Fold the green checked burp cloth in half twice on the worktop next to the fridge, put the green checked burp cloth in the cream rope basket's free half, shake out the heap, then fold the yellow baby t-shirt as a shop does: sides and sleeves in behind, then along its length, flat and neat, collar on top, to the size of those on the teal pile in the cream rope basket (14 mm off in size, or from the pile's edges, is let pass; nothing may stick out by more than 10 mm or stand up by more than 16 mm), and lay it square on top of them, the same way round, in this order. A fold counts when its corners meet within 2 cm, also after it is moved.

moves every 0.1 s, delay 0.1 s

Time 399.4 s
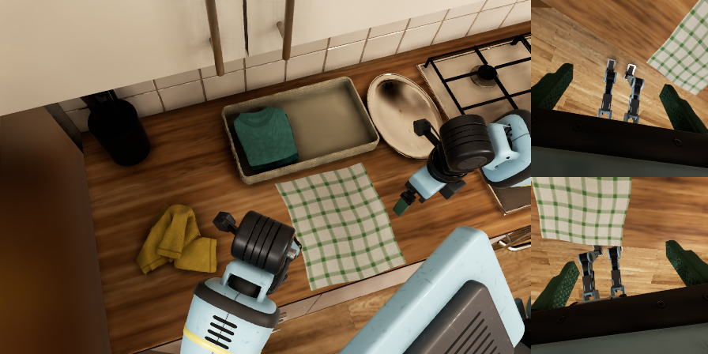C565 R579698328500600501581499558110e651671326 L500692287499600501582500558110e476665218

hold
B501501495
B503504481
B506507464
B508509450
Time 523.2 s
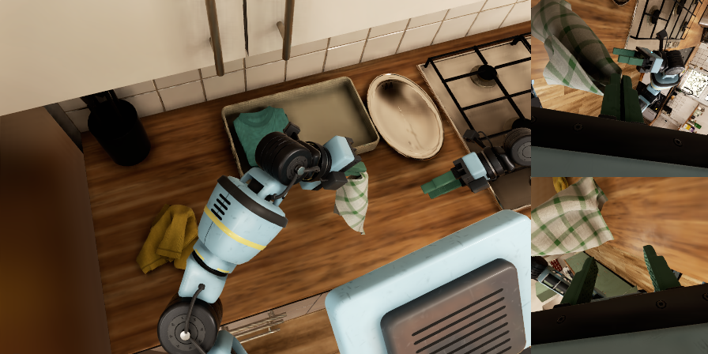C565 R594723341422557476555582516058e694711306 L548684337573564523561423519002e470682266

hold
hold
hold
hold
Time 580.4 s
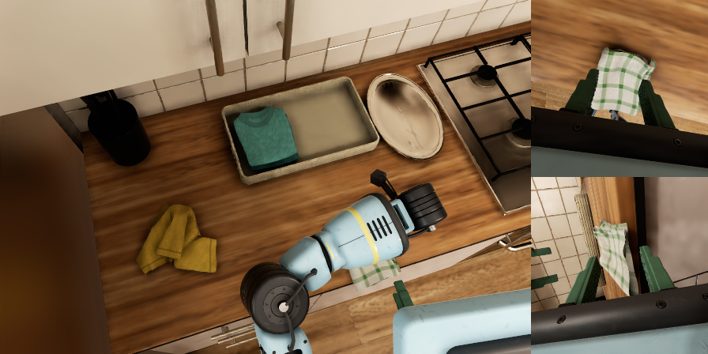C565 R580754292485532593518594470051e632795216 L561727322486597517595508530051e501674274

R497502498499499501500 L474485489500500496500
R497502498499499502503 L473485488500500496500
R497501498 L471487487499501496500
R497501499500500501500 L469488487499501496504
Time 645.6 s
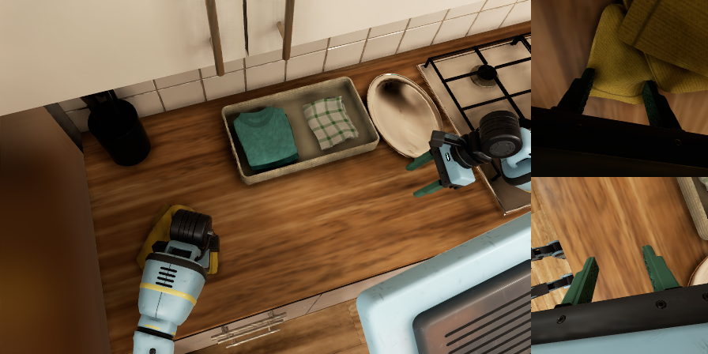C565 R585719346451587494488500599057e675709322 L463758313501600500499500600061e451702236

hold
hold
L500500500500500500503
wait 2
L500500500500500500497
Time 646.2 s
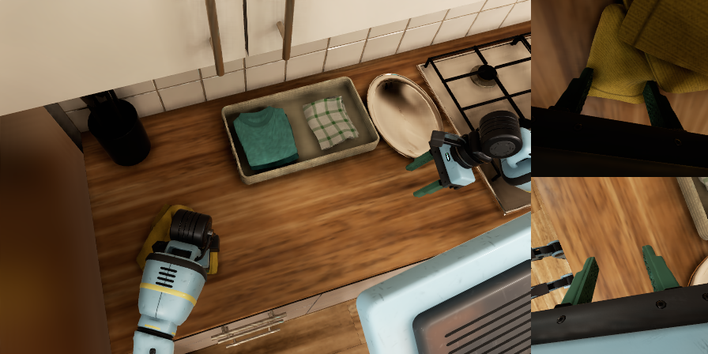C565 R585719346451587494488500599057e675709322 L463758313501600500499500600064e451702236

hold
L500501500
L500502500
L500503499
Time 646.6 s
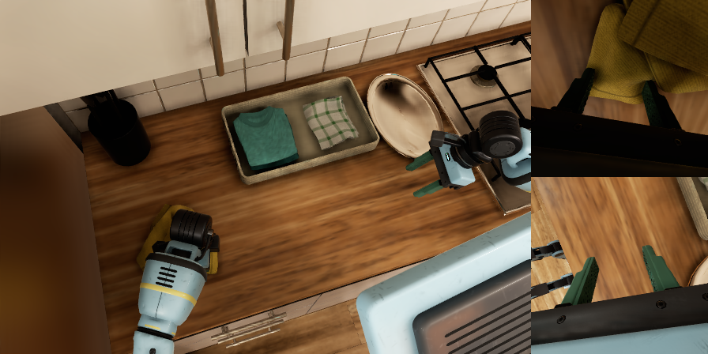C565 R585719346451587494488500599057e675709322 L463758313501600500499500600061e451702236

L500503499
L500504500500500500503
hold
L500503500499500500495
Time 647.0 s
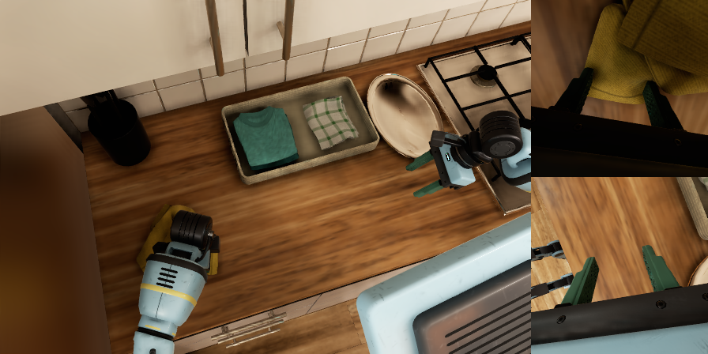C565 R585719346451587494488500599057e675709322 L463759313501600500499500600064e451702236

hold
hold
hold
L500503499500500500496
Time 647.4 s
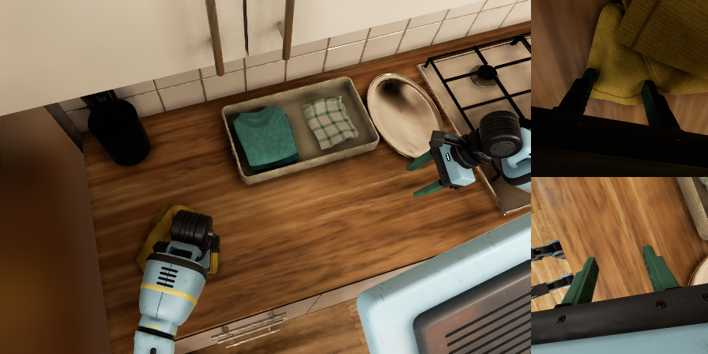C565 R585719346451587494488500599057e675709322 L463759313500600500499500600059e451702237

hold
hold
hold
L500504500499500500496
hold
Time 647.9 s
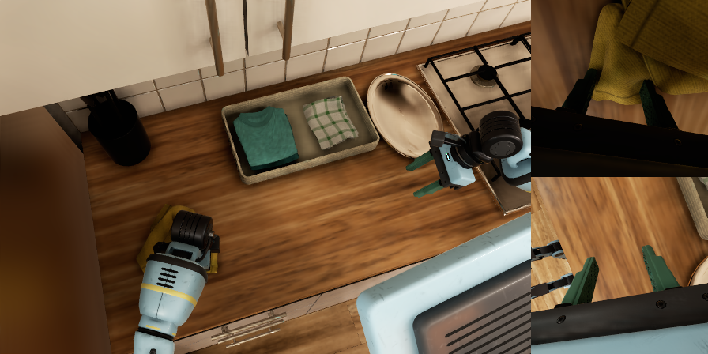C565 R585719346451587494488500599057e675709322 L463759313500600501499499600055e451702236

hold
hold
L499503499
hold
hold
L500504500
hold
hold
hold
hold
hold
hold
L500503499
hold
hold
hold
L500504500
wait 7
L499503500
hold
hold
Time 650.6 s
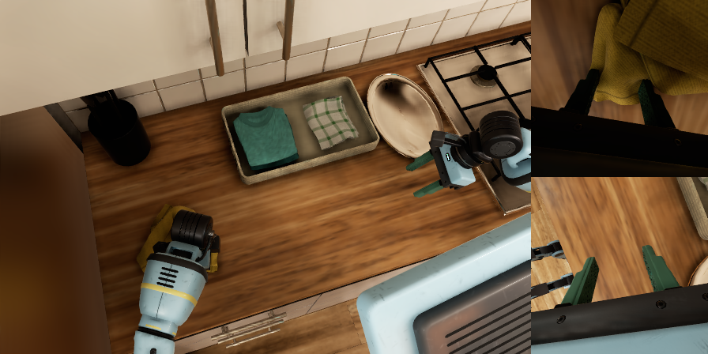C565 R585719346451587494488500599057e675709322 L463759313500600500499500600051e451702237

L500504499
L500504499500500500496
hold
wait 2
L500503500499500500495
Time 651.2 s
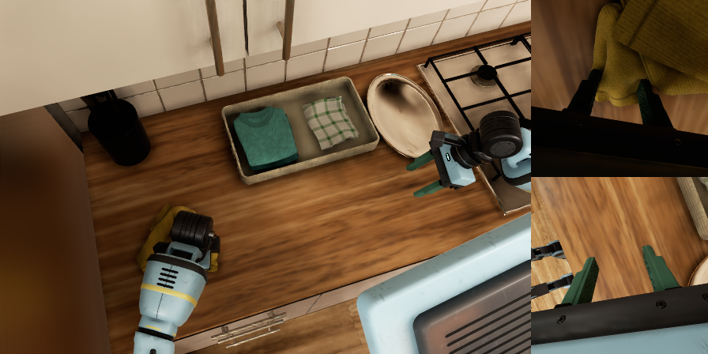C565 R585719346451587494488500599057e675709322 L463759313500600501499499600047e451702236

hold
L499504500
hold
L500503500500500499497
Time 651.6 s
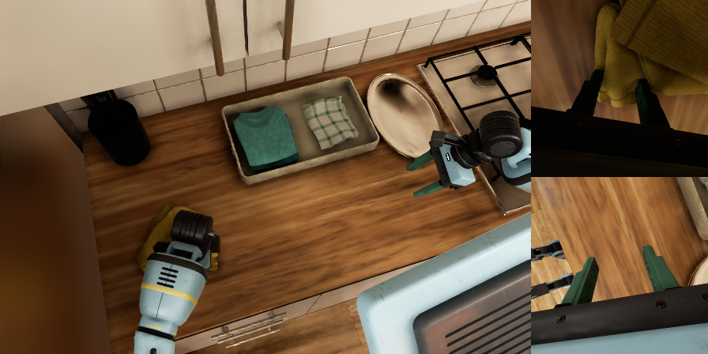C565 R585719346451587494488500599057e675709322 L463759313500600500499500600042e451702237

hold
L499504499
hold
hold
hold
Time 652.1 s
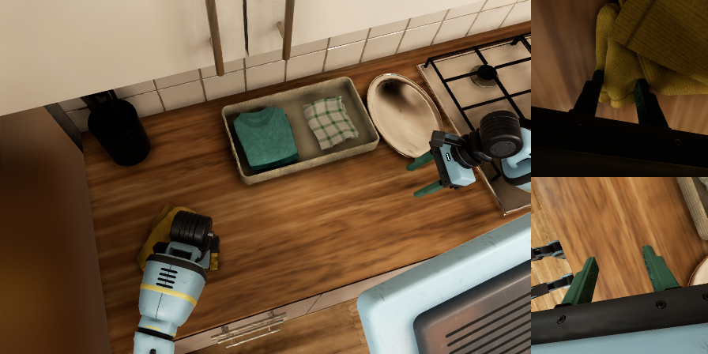C565 R585719346451587494488500599057e675709322 L463759313501600501499499600040e451703236

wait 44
L500504500499500500495
hold
hold
hold
L499504499500500500496
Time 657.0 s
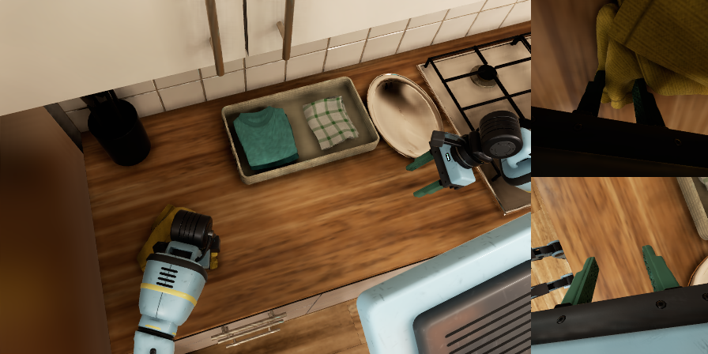C565 R585719346451587494488500599057e675709322 L463759313501600500499500600035e451703237

hold
hold
hold
L500503500499500500496
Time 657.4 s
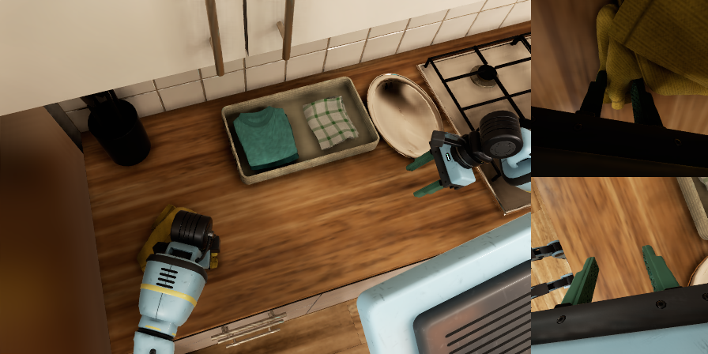C565 R585719346451587494488500599057e675709322 L463759313501600501499499600031e451703236

hold
L500504500
hold
L499504499500500500496
hold
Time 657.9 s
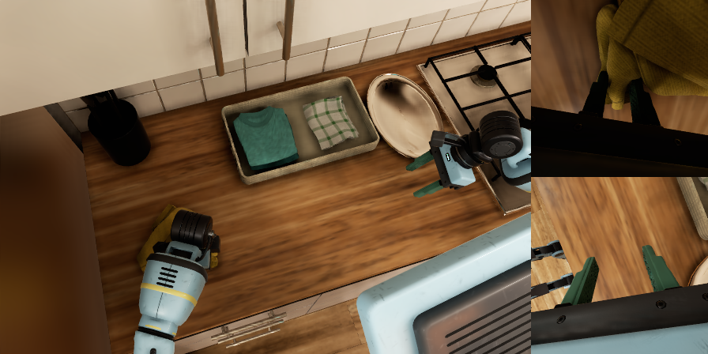C565 R585719346451587494488500599057e675709322 L463759313500600500499500600027e451703237

hold
hold
L500504500499500500496
hold
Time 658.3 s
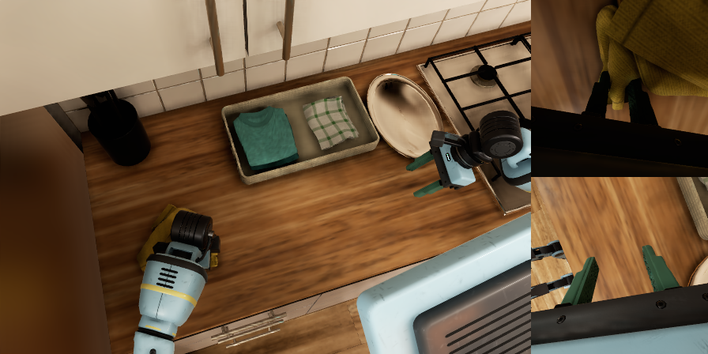C565 R585719346451587494488500599057e675709322 L463759313500600501499499600024e451703236

hold
hold
L499503500500500500495
hold
L500504499
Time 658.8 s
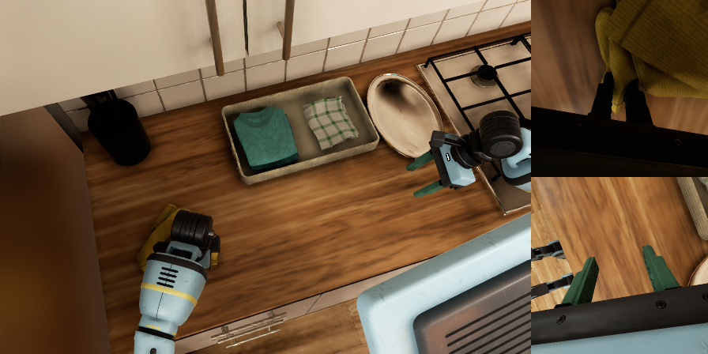C565 R585719346451587494488500599057e675709322 L463759313500600500499500600016e451703237

hold
L500504500499500500496
hold
hold
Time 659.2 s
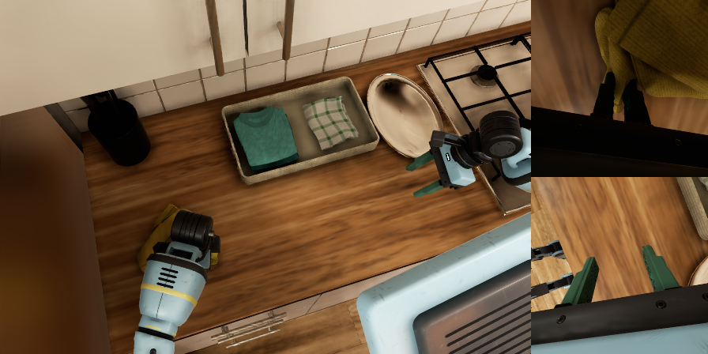C565 R585719346451587494488500599057e675709322 L463759313500600500498500600013e451703237

hold
L499503500500500500496
hold
L500504499
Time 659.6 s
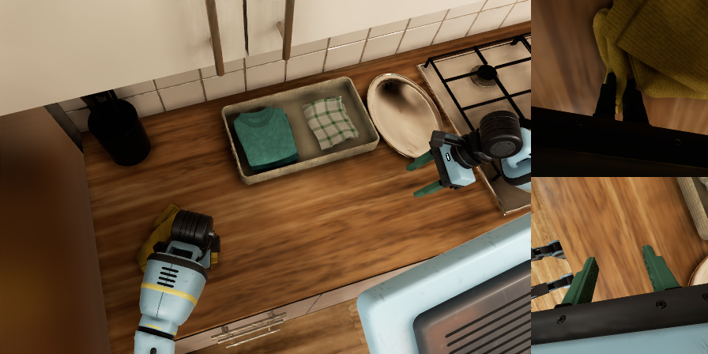C565 R585719346451587494488500599057e675709322 L463759313500600500498500600010e451703237

hold
L499504500500500499497
hold
L500503499499500500497
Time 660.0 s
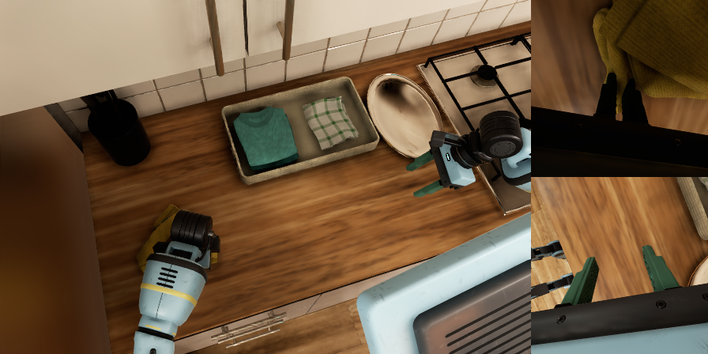C565 R585719346451587494488500599057e675709322 L463759313500600500498500600008e451703236

hold
L500504500500500500497
L500504500500500500497
L499504500500500500497
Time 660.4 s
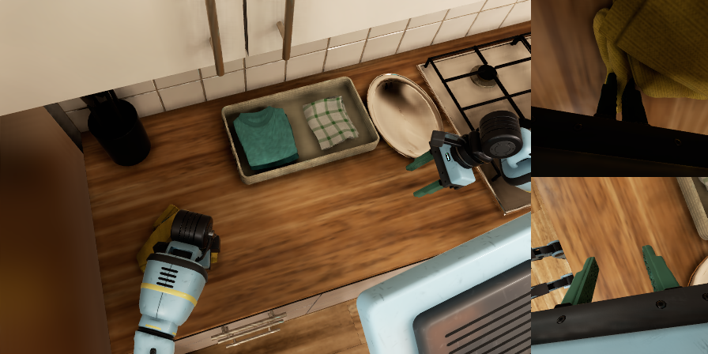C565 R585719346451587494488500599057e675709322 L463759313500600500498500600008e451703237

hold
L500504500500500500497
L500504500500500500497
L499503500500501500497
L499503500500501500497
L500504500500500500497
L500504500500500500497
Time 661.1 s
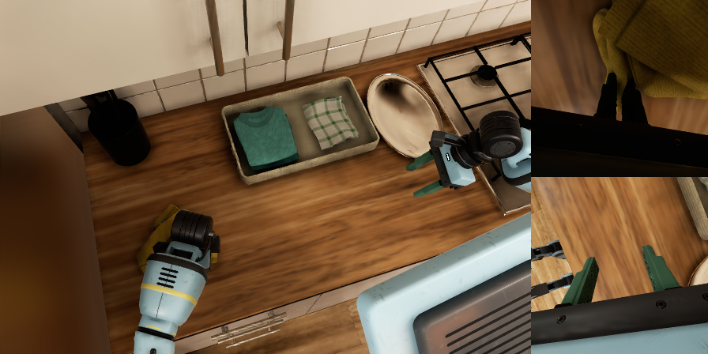C565 R585719346451587494488500599057e675709322 L463759313500600500499500600008e451703236

hold
R499500500500500501500 L500500500499500499500
R499499500500500502500 L500492499499500497500
R500498499499500503500 L501481499500500495497
R500497497499500505500 L502471500501500494497
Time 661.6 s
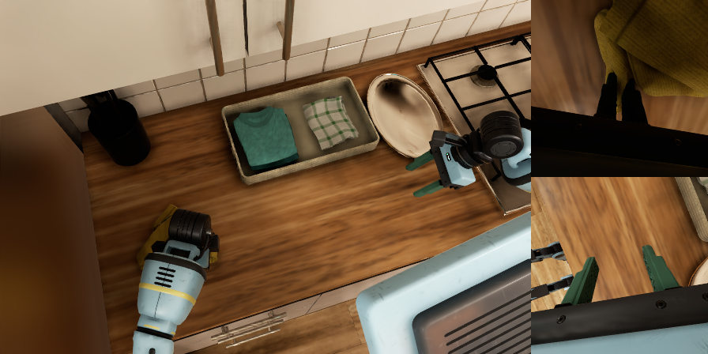C565 R585719346449586494488500599057e675709322 L463758313502600499499501600008e451702237

R499497497500500506500 L503466500500500493500
R499496498500500506500 L503465499500500492500
R499496498499500506500 L503465499500500491500
R499497498499500505500 L505466500500500489500
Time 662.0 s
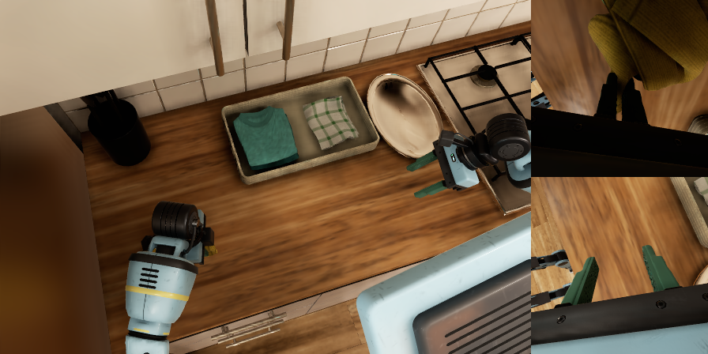C565 R585717345442581493488500599057e678711321 L465742312514599500498500600008e452699236

R499497499499500505500 L508466501500500488500
R499496499499500506500 L510466501500500488497e505488504
R499496498499500506500 L512465501500500488500e505489505
R499496498500500505500 L513465502501500488500e505491506
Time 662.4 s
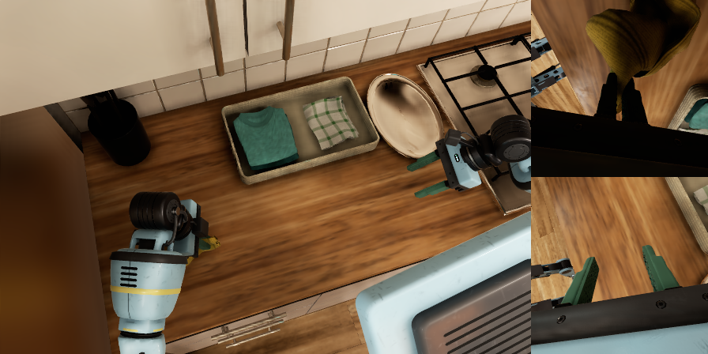C565 R584716344436576492488500599057e680714320 L468729313530596500499501600008e453695238

R498496498500500506500 L514466502501500487500
R499498498499500505500 L515467502500500487500
R499496499499500505500 L516466502500500488500
R499496499499500506500 L516467502500500488500
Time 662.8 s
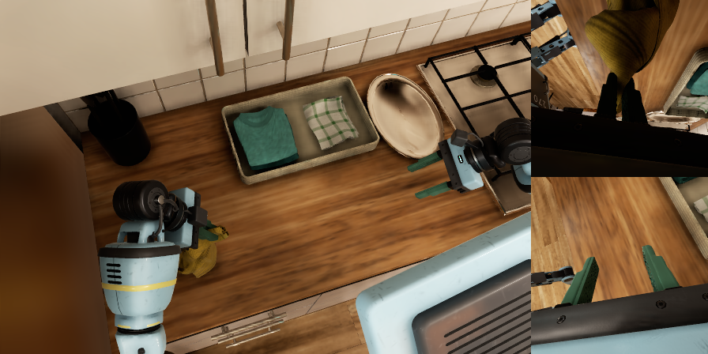C565 R584714343429570492488500599057e682716319 L475711313549587500499500600008e456692241

R499496498499500506500 L515467502500500488500
R499496498500500505500 L515467502500500489500
R498495498500500505500 L516468501500500490500
R498496498499500505500 L517468501501500491500
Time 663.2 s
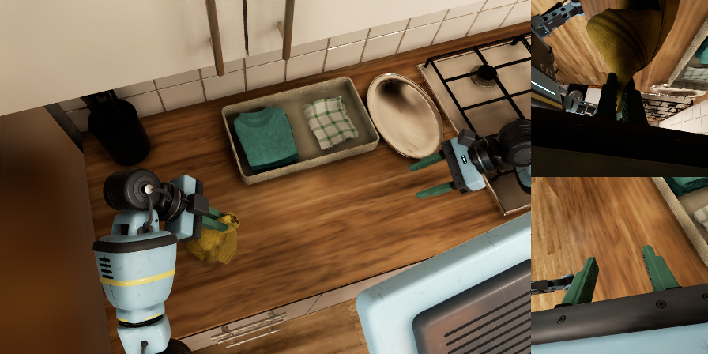C565 R583712342424564491488500599057e684718318 L481697314563577500499501600008e459689245

R499496498499500505500 L518469502501500491500
R499495498500500505500 L519469502500500491500
R498495498500500505500 L520469502500500490500e508489506
R498496498499500505500 L520469502500500490500
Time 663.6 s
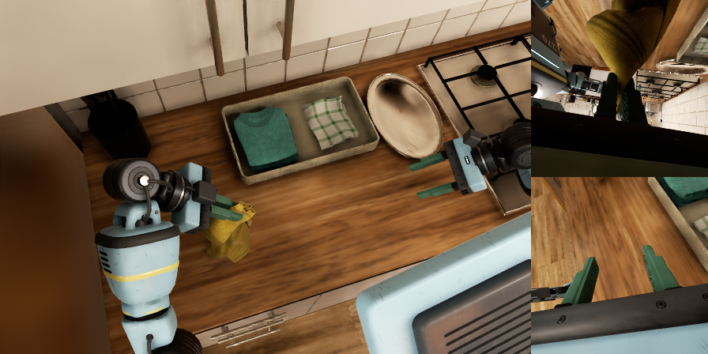C565 R583710341419558491488500599057e685720318 L490683315573568501499501600008e462685248

R498496498499500505500 L520470501500500491500
R498496498499500505500 L522471502501500491500
R498495498499500505500 L522470502501500490500
R498495497500500505500 L523470502500500490500
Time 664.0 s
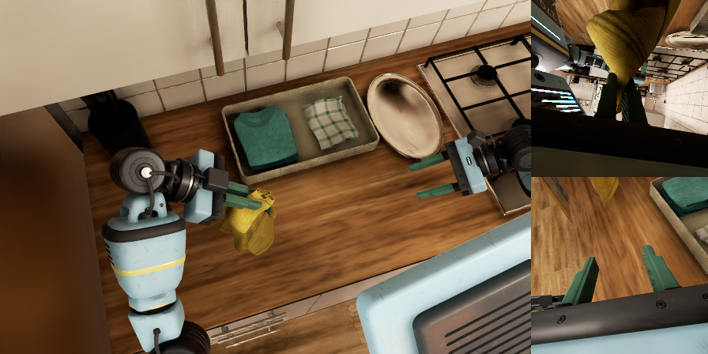C565 R582708341415552490488500599057e687722317 L498671315581558501499500600008e466681251

R498495498500500505500 L523472502500500491500
R499496498499500504500 L521475501500500492500
R499497498499500504500 L517480501501500493500
R498497499 L512486501501500495500
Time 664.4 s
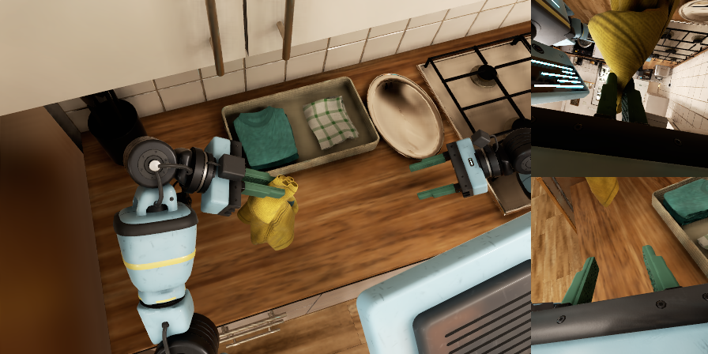C565 R581706339412545489488500599057e687723316 L509658316589546501499501600008e469679254

R499498499500500501500 L507491501500500497500
L503496500500500498500
R500500500
hold
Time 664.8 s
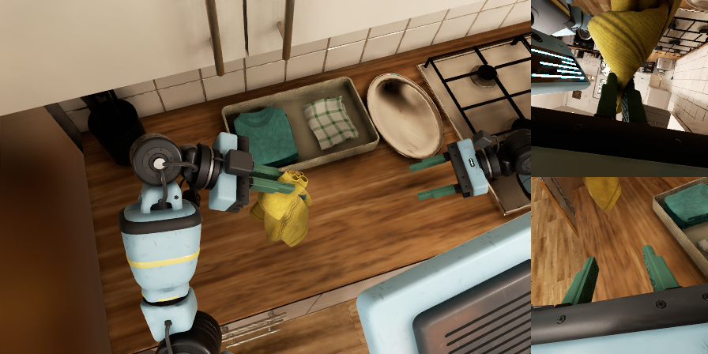C565 R581705339411544489488500599057e688724316 L512654316591542501499500600008e470678254

hold
hold
hold
hold
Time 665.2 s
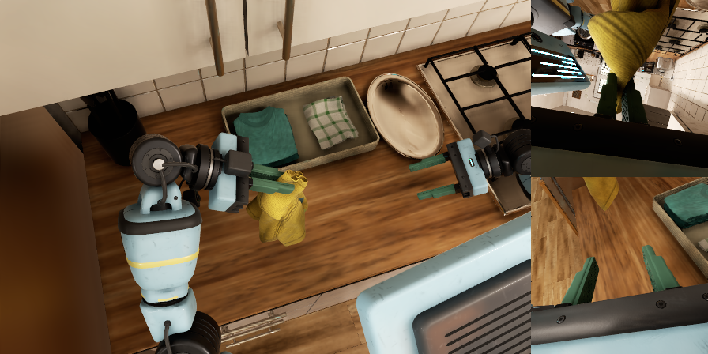C565 R581705339411544489488500599057e688724316 L511654316591542501499500600008e470678254

hold
hold
hold
hold
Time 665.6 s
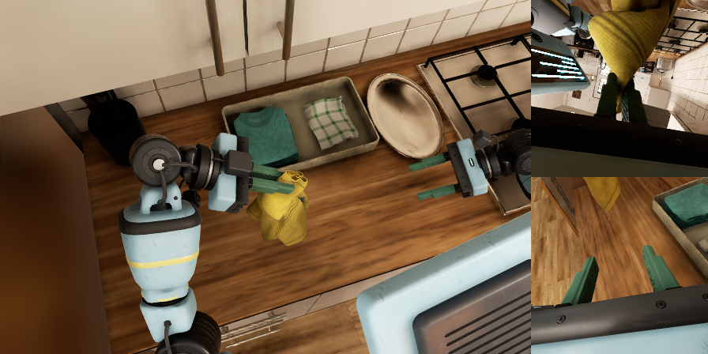C565 R581705339411544489488500599057e688724316 L511655316591542501499500600008e470678254

hold
hold
hold
hold
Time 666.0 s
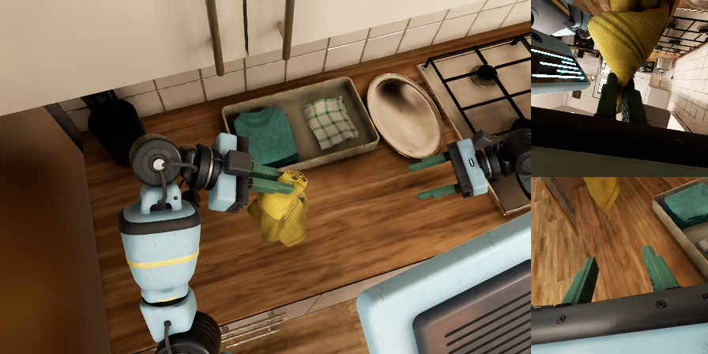C565 R581705339411544489488500599057e688724316 L511655316591542501499500600008e470678254

hold
hold
hold
hold
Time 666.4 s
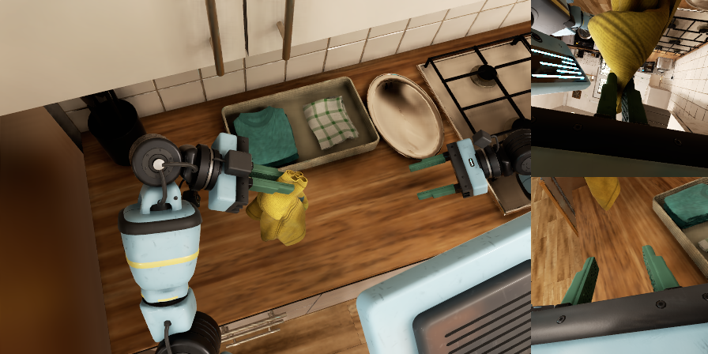C565 R581705339411544489488500599057e688724316 L511655316591542501499500600008e470678254

R496497495500501500503
R492494488500503500510e502493500
R489491482500505500500e503490500
R486489479500506500506e501489501
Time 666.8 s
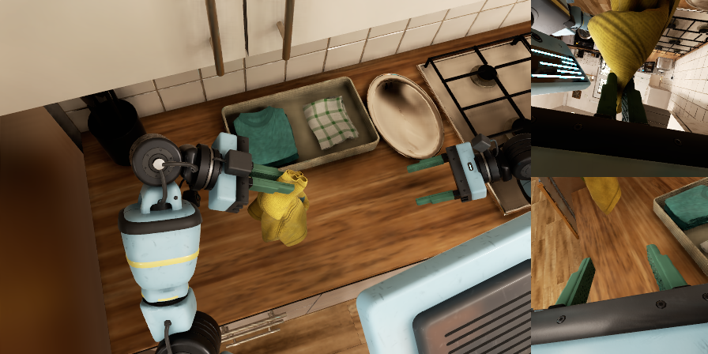C565 R579704337411544491490500600067e688723316 L511655316591542501499500600008e470678254

R485488477500506500500
R484488477500505500507
R485488477500506500500
R485488477500506500507
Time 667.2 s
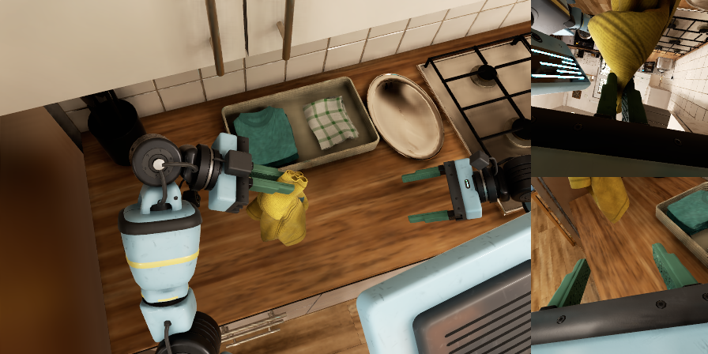C565 R572698326410544500500500600080e686717317 L511655316591542501499500600008e470678254

R485487476500506500500
R485488477500506500506
R485488477500506500500
R485488477500506500505
